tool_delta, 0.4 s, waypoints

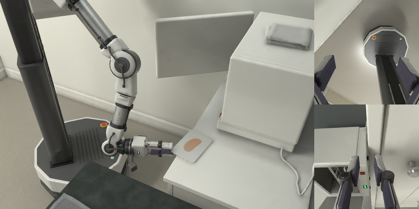R 28 839 773, 99 -2 -14, 2 100 1, 24. L -151 556 1681, 0 100 0, 30 0 -95, 96. Camera 1642, -1 63 78, 100 2 0

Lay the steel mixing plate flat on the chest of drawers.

R475483489480500498500 L500500500500500500500
